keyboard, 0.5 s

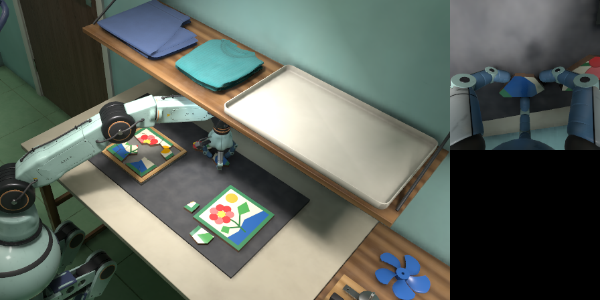R 62 1166 1171, -1 100 0, -5 0 100, 53, tips 0 -34 135, 30 17 136, -30 17 135. Base. Camera 1178, 5 69 72, 100 -7 0

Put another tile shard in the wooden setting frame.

> x11 thumb 0 4 -1 index -5 -3 -3 middle 3 -2 -2
